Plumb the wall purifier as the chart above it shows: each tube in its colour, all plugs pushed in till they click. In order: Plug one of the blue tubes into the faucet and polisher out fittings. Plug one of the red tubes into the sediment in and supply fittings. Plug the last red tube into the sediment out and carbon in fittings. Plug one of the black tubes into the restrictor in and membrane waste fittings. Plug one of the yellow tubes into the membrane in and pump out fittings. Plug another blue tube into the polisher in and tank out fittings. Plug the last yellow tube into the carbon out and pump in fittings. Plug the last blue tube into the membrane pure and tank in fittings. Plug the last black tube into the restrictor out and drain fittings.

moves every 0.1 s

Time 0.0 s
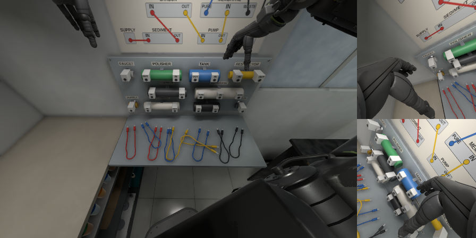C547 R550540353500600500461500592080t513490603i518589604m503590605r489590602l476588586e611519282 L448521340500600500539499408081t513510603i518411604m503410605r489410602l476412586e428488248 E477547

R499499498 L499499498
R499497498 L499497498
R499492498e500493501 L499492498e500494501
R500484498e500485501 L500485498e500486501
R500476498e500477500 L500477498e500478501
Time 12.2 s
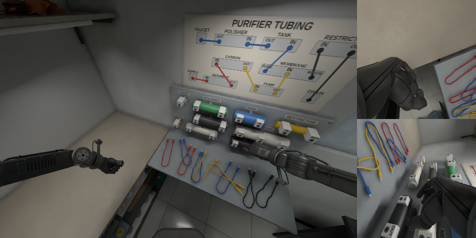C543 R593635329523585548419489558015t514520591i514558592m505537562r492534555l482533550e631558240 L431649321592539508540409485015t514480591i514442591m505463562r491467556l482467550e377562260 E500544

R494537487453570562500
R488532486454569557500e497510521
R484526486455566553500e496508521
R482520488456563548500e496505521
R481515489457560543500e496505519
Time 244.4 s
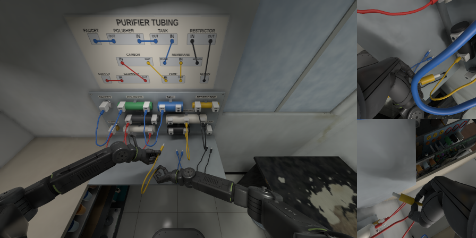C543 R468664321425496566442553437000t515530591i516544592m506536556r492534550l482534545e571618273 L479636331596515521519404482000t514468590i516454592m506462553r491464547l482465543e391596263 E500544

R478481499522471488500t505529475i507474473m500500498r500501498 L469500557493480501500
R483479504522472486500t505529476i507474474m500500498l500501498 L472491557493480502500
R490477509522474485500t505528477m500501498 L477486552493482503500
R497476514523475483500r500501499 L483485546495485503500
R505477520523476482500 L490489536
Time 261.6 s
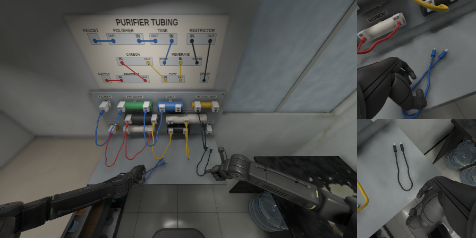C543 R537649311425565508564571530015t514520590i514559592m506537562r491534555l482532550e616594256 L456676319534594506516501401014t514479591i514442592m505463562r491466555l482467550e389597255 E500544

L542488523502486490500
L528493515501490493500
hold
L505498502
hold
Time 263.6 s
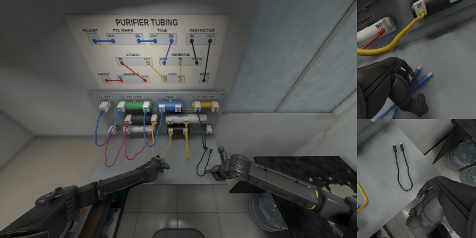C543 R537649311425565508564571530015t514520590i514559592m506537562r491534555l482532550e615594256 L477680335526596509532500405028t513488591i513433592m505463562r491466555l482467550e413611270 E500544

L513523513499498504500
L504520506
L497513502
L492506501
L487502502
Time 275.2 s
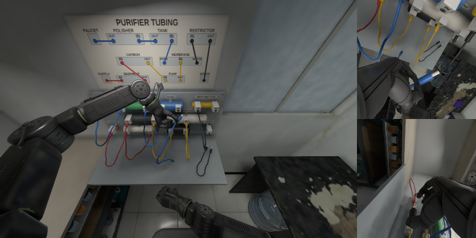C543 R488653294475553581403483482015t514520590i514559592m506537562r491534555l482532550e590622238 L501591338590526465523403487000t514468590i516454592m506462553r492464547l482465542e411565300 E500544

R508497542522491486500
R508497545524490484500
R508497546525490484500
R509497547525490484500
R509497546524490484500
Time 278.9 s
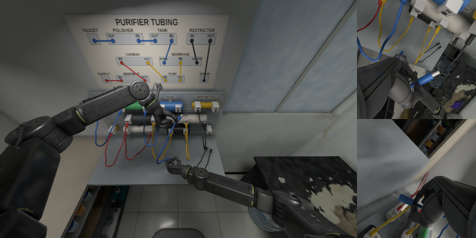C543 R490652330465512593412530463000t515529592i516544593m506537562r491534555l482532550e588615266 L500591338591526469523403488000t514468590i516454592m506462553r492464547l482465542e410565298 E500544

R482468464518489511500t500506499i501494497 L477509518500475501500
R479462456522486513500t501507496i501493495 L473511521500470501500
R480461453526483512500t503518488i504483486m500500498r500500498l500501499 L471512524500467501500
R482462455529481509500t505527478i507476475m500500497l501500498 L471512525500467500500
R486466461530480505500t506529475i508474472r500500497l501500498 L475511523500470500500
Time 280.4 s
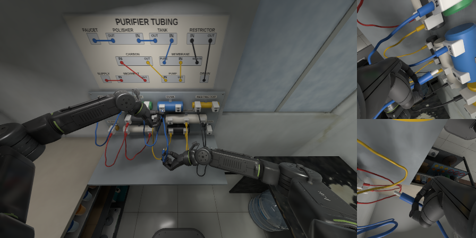C543 R481629322407482533470589464000t515532590i516546592m506537553r492535548l482534543e593599282 L485598354593527527526404504000t514468590i516454592m506462553r492464547l482465542e398563290 E500544

R510503563517497467500
R510503567516498467500
R508503568516499468500r500501499l500501500
R506502562513500472500e463469532
R504501554511500477500e464476525
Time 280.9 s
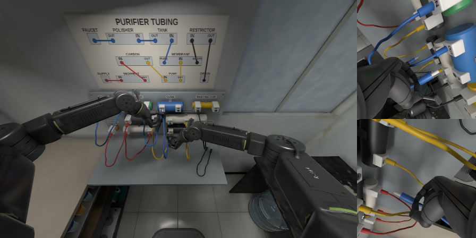C543 R485633349406518529514598486000t515532590i516546592m506538553r492536547l482535543e582584298 L485598354593527527526404504000t514468590i516454592m506462553r492464547l482465542e398563290 E500544

R503500542
R501500530503500492500
R500500517
hold
Rt505526478i507473475
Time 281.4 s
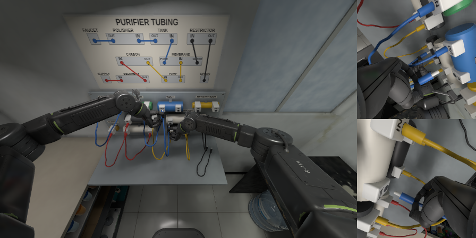C543 R486633362409528530527596491000t515532590i516546592m506538553r492536547l482535543e574580302 L485598354593527527526404504000t514468590i516454592m506462553r492464547l482465542e398563290 E500544

Rt504522483i506476480m500500499r499501499l500500499
Rt503519487i505479484m500501498r499501498l500501499
Rt502514491i504482489
R501499498i504483489m499500500r500500499
Rm500499501r500500501l500499501
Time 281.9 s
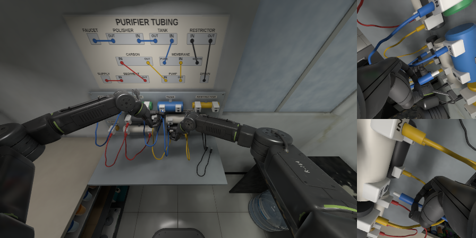C543 R486633362409528530527596491000t515531591i516545592m505539551r491537545l481536542e574580303 L485598354593527527526404504000t514468590i516454592m506462553r492464547l482465542e398563290 E500544

hold
L502499499
Rm500500501l501500500
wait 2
R503497502501500500500
R505496506502500500500
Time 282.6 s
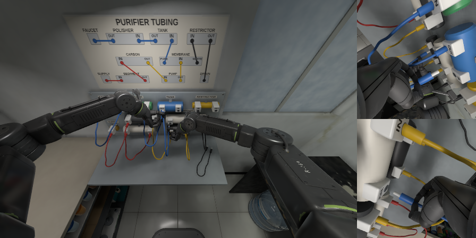C543 R486633362409528530527596491000t515530591i516544592m506538552r491537547l482535542e574580302 L486598354593527526526404504000t514468590i516454592m506462553r492464547l482465542e398563290 E500544

R506496508
R504497507
R503498506
R501498505
R501499505
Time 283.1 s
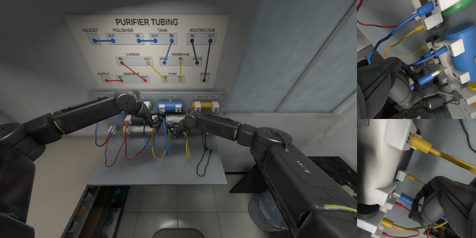C543 R487632365409528531527596492000t515530591i516544592m506538552r491537547l482535542e574580303 L486598354593527526526404504000t514468590i516454592m506462553r492464547l482465542e398563290 E500544

R500499505
hold
hold
Rt502518488i504482486
Rt503521486i505479483
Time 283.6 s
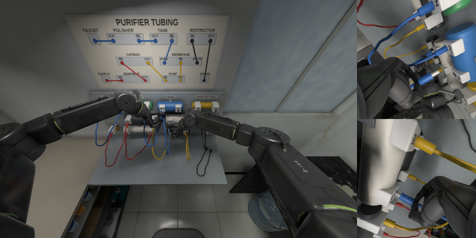C543 R487632367409528531527596492000t515530591i516544592m506538552r491537547l482535542e572580303 L486598354593526527526404504000t514468590i516454592m506462553r492464547l482465542e398563290 E500544

Rt504524483i506477480
Rt504526480i506476477
R501499502501503499500t505529475i507474472
R501500506502507495500t505528476
R501500509504511492500
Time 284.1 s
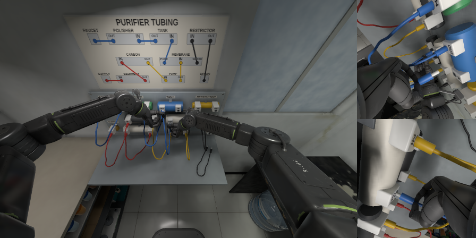C543 R487632367410528532527596492000t515531590i516545592m506538553r491537547l482535542e572580304 L486598354593527527526404504000t514468590i516454592m506462553r492464547l482465542e398563290 E500544

R499499511505512489500e486500503 L500500499
R500499511504510493500i507472473e487516497
R501498512501505502500e492522493
R503499513500501505500t505526478i507471474
R503500514500499499500
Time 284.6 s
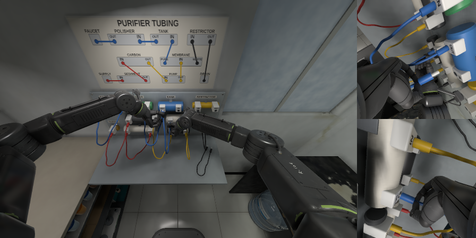C543 R487632372416532543532594493000t515534589i516547591m506538553r491537547l482535542e569584305 L485598355593526527526404504000t514468590i516454592m506462553r492464547l482465542e398563292 E500544

R503501513
R502501512500500502500 L501501502
R502502512500500507500
Ri508470475
hold
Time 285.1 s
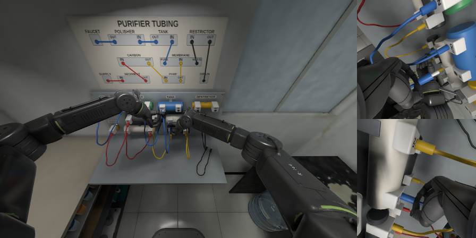C543 R487632373414530542529595493000t514534589i515548591m506538553r491537547l482535542e569585305 L486598355593526527526404504000t514468590i516454592m506462553r492464547l482465542e398563293 E500544

hold
hold
R501501505t505524479i507472477
R502499498t504518486i505477484m500499502r500499502l501499502
R512496490t501503497i501495496m500498506r500499503l501499503
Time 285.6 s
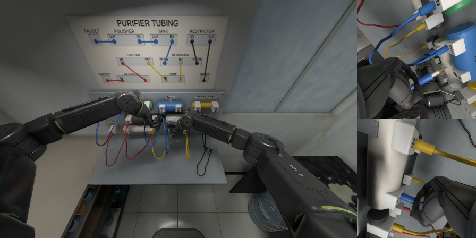C543 R487632371414529543529596493000t515533589i516547591m506537554r491536548l482535543e570586303 L486598355593526527526404504000t514468590i516454592m506462553r492464547l482465542e399563291 E500544

R523493480t500489501i499509500m500499505r500498507l501498506 L504501501
R530489462500499501500t500486501i499512500m500499505r500499504l500499504 L517499492
R534486445501497502500i498512501m500500503e554511472 L533500485
R533484436503493503500t499494501i499505501m500500504r500500502l500500501e555513466 L547510490
R532483436505489505500l500500501 L551523502
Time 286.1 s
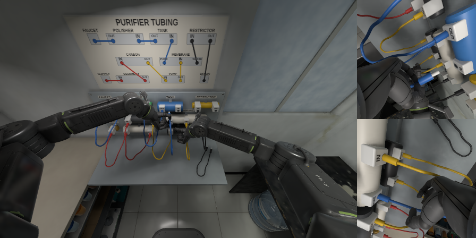C543 R498628353412526540527596495015t514520591i514559591m506536561r491535553l482533548e588587294 L495600352593527526526404504000t514468590i516454592m506462553r492464547l482465542e402563294 E500544

R530480438506485505500t500501500i500499500l500500501 L543528514
R528476440506482506500l500500501 L530526520e535510520
R526469441506479505500r500499501 L516516522
R525463443506477505500 L506507520
R524455449507474504500 L502501513
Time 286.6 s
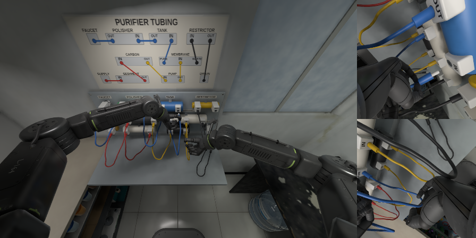C543 R509616329403518518520598510014t514521591i514558591m506536562r491534555l482533549e608584279 L505608360593527526527404504000t514468590i516454592m506462553r492464547l482465542e413567300 E500544

R525450460506470502500 L500499507
R530451479505467498500
R536457497504465495500
R544474514502467492500
R550491524501470490500e495484514
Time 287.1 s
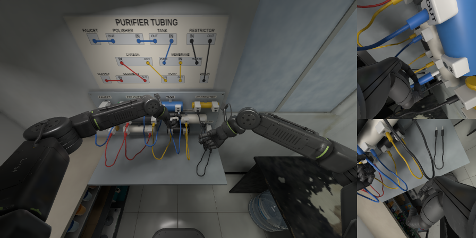C543 R524601324406523476518596523014t514521591i514558591m506536562r491534555l482533549e616573275 L505608361593527526527404504000t514468590i516454592m506462553r492464547l482465542e415568301 E500544

R548504525500477491500e494483515
R541511521499484492500e495482513
R527509513500490494500e496486510
R514505506
hold
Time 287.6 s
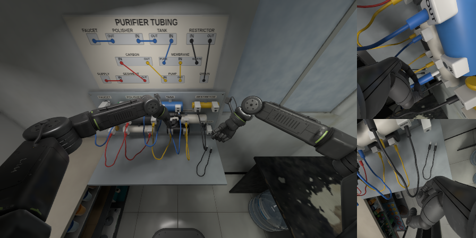C543 R537604330414531459521594527014t514521591i514558591m506536562r491534555l482533549e614567279 L505608361593527527527404504000t514468590i516454592m506462553r492464547l482465542e415567301 E500544

R501500499
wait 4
L498499499
hold
hold
hold
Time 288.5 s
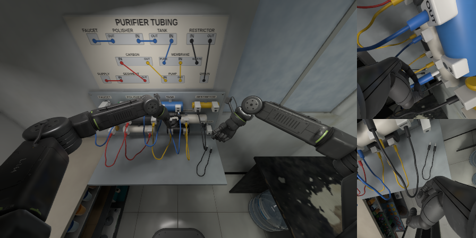C543 R537604330414532459522594527014t514521591i514558591m506536562r491534555l482533549e614567279 L505608361593527526527404504000t514468590i516454592m506462553r492464547l482465542e415567301 E500544

hold
R499499499 L499501503499498500500
L498502507499497501500
L498502508
L499501508
L500500506
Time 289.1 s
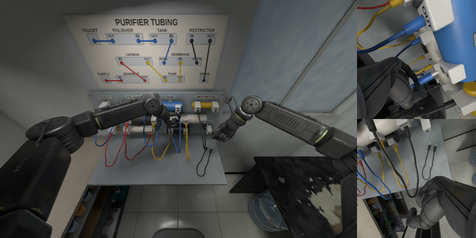C543 R537604330414532459522594527014t514521591i514558591m506536562r491534555l482533549e614567279 L505609364592528528527404506000t514468590i516454592m506462553r492464547l482465542e416568302 E500544

L499500505
L499499505
L499499505
hold
R499500499
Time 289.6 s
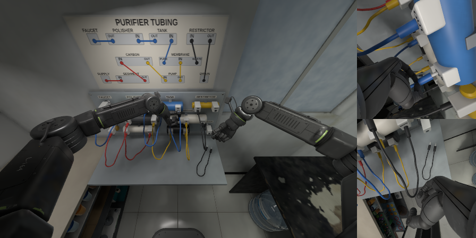C543 R537604330414532459522594527014t514521591i514558591m506536562r491534555l482533549e614567279 L505609366592528528527404506000t514468590i516454592m506462553r492464547l482465542e418568302 E500544

R499500499 Lt505476480i507527476
Lt505474478i507529473
hold
Lt506474477
L498497501500498500500
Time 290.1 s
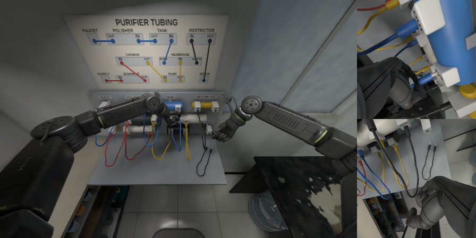C543 R537604330414532459522594527014t514521591i514558591m506536562r491534555l482533549e614567279 L505609367592528529527404506000t514468590i516454592m506462553r492464547l482465542e418568303 E500544

L495494501500496500500
L494493503501493502500
L495494506502492505500
L498497508503490508500
L503498509504490510500e514504505
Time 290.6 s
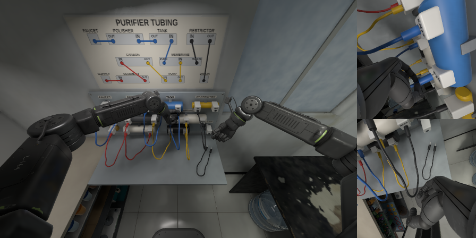C543 R537604331414532459522594527014t514521591i514558591m506536562r491534555l482533549e614567280 L503608368589530535530405507000t515468590i516454591m506462553r492464547l482465542e418565303 E500544

L502498510504490508500e518534500
L499498512502494499500e513546494
L496498514500498494500e509536494
L495499515499500498500t506475479e509514499
L495499515500500504500i508530474
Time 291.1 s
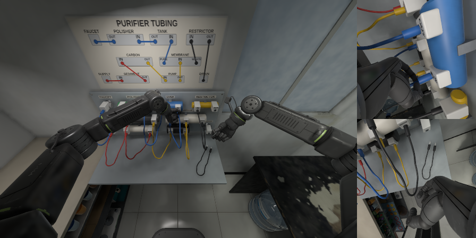C543 R537604332414532459522594527014t514521591i514558591m506536562r491534555l482533549e614567282 L504607372584533543533406507000t514466589i516452591m506462553r492464547l482465542e422577304 E500544

L498501512500500500500
L497500512501500494500
L497501512
L497501512500500495500t506477480i508531475
hold
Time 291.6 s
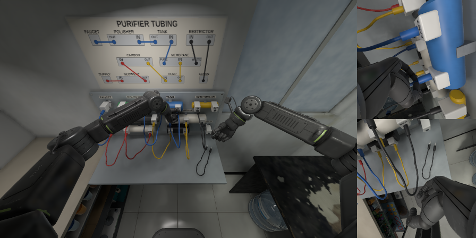C543 R537604332414532459522594527014t514521591i514558591m506536562r491534555l482533549e613567282 L504607373585530543530405507000t514465589i515451590m506462553r492464547l482465542e422579304 E500544

hold
hold
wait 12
L498500505i507529477
L497500498t504483488i505523485m500501502r500501501l500500501
L489497490t501499498i501506497m500500505r500501505l501501504
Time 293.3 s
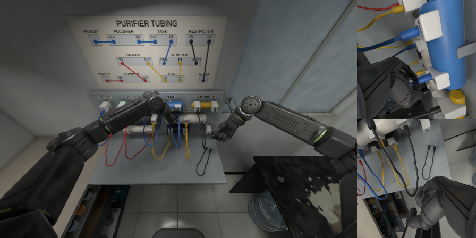C543 R537604331414532459522594527014t514521591i514558591m506536562r491534555l482533549e613567282 L503607372585529543529405507000t514465589i515452590m506462553r492464547l482465542e421579303 E500544

L479493480t500512502i499492501m500502507r500503506l501503505
L474490463502501500500t500514501i498488500m500501505r500501506l501502506
L474490446504503501500t500513501i498488501m500500502e458505474
L485495435511507505500t500506500i499495500m500499503r500499503e466519470
L496501433518512508500t500501500i500499500e475527469
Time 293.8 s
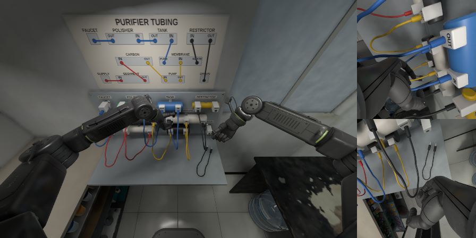C543 R537604330414532459522594527014t514521591i514558591m506536562r491534555l482533549e614567279 L496605358586529543530405505015t514480591i514441591m506464559r492466554l482468549e408580292 E500544

L502509433523515511500t500499500e480528469
L504516435524516513500
L501522435524516514500
L498527437523515514500
L495533439521514515500e486523466
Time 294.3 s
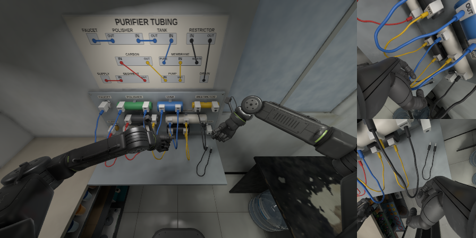C543 R537604330414532459522594527014t514521591i514558591m506536562r491534555l482533549e614567279 L496612329588533534544417465015t514480591i514441591m506463562r492466556l482467550e399590280 E500544

L492538443519513516500e490529460
L490542448517512517500e492531455
L487545452516511518500e494532450
L485549457514510519500e496530447
L482551460513508521500e498526447
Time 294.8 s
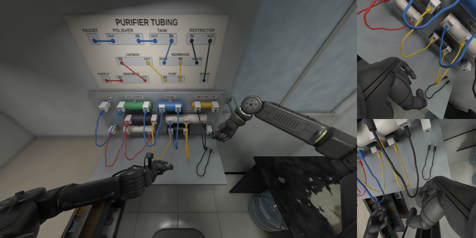C543 R537604331414532459522594527014t514521591i514558591m506536562r491534555l482533549e614567280 L492628310585544528552438441015t514480591i514441591m506463562r492466556l482467550e396602262 E500544

L480553465511507523500e500521452
L479555470509505525500e503518458
L477556479507503528500e511521461
L476554488505500530500e519525463
L477546499503497533500e529530469
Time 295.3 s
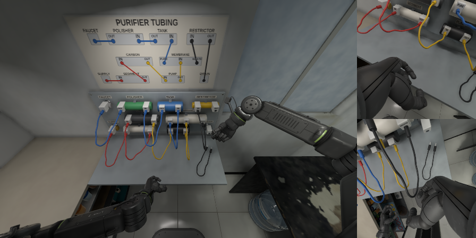C543 R537604331414532459522594527014t514521591i514558591m506536562r491534555l482533549e614567280 L482653298565570530564471429015t514480591i514441591m506463562r492466556l482467550e398611244 E500544

L482535510501495533500e548538460
L487521518499493530500e566542449
L490512519498492525500e575538445
L491506512497493517500e559524460
Le535512479
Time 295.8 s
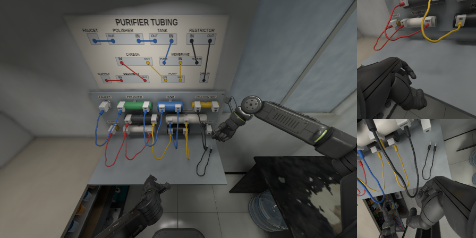C543 R537604331414532459522594527014t514521591i514558591m506536562r491534555l482533549e614567280 L476663304532589532575497433015t514480591i514441591m506463562r492466556l482467550e420625226 E500544

hold
hold
hold
hold
hold
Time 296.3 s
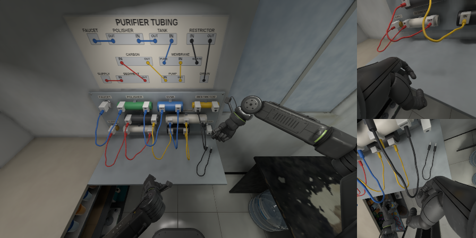C543 R537604331414532459522594527014t514521591i514558591m506536562r491534555l482533549e614567280 L475664304529590532576499435015t514480591i514441591m506463562r492466556l482467550e424626224 E500544

B500499500
B500493498
B501481495
B502467492
L505499500 B503456490
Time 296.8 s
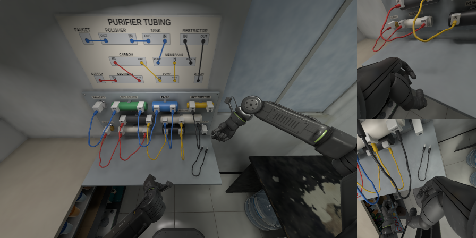C543 R538604331415532459522594527014t514521591i514558591m506536562r491534555l482533549e614567280 L477664305529590532576499435015t514480591i514441591m506463562r492466556l482467550e424626224 E500544

B503449488
B503446487
B503448487
R496498498500500500500 B503453488
B503462491
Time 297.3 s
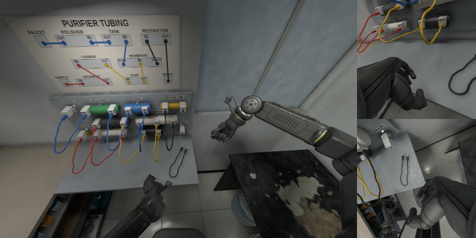C543 R537604331414531459521594527014t514521591i514558591m506536562r491534555l482533549e610567280 L474664305528590532576499435015t514480591i514441591m506463562r492466556l482467550e420626223 E500544

B502473494
B501486497
hold
R496499498
hold
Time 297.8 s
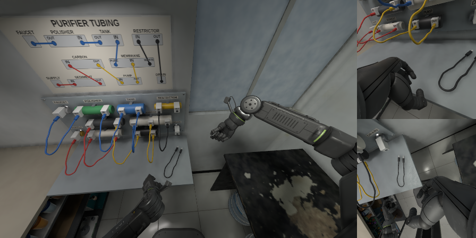C543 R537604331414532459522594527014t514521591i514558591m506536562r491534555l482533549e614567280 L475664305529590532576499435015t514480591i514441591m506463562r492466556l482467550e424626224 E500544

hold
hold
hold
hold
hold
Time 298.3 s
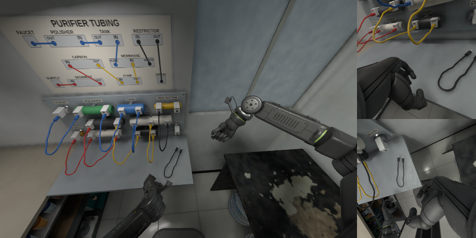C543 R537604331414531459521594527014t514521591i514558591m506536562r491534555l482533549e613567280 L475664305529590532576499435015t514480591i514441591m506463562r492466556l482467550e423626224 E500544

L506506511503502499500e509503503
L514512523507504498500
L522518537510505498500
L526520546511506497500
L527520552510505497500
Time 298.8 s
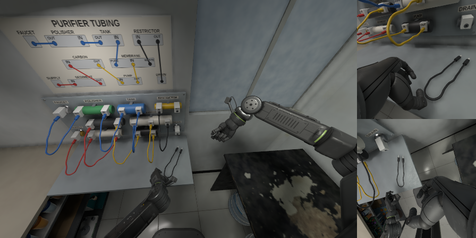C543 R537604331414531459522594527014t514521591i514558591m506536562r491534555l482533549e614567280 L481669315532587539573504432015t514480591i514441591m506463562r492466556l482467550e430629229 E500544

L527518555508504497500e528506542
L527515557506501497500e532503546
L527513557503499496500
L528512558500497497500
L529512556497496497500
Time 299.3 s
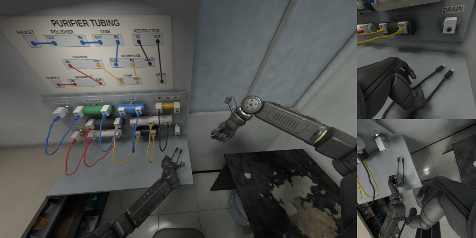C543 R537604331414531459522594527014t514521591i514558591m506536562r491534555l482533549e614567280 L494676341536582544573505431015t514480591i514441591m506463562r492466556l482467550e443630247 E500544

L527510549495495498500
L523508538494495498500e536484546
L515505523496496499500e522487533
hold
hold
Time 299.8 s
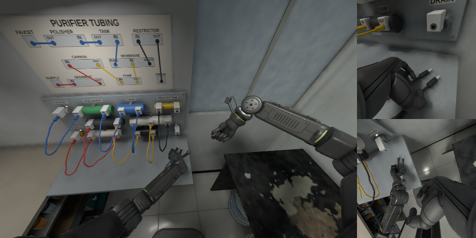C543 R537604330414531459522594527014t514521591i514558591m506536562r491534555l482533549e614567279 L501679353535584542576500435015t514480591i514441591m506463562r492466556l482467550e456625262 E500544

L499499500
hold
hold
hold
L505505503e505495510
L510511507500501499500e510490518
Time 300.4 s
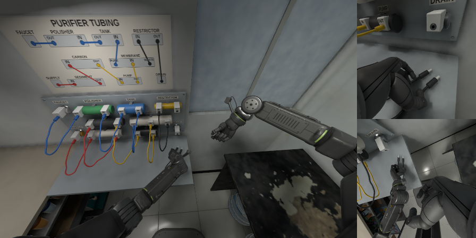C543 R537604331414531459522594527014t514521591i514558591m506536562r491534555l482533549e614567279 L501679353535584542576500436015t514480591i514441591m506463562r492466556l482467550e457624263 E500544

L512515508e513487522
L509516507e513488519
L505515504e511490515
L501513502e508492512
hold
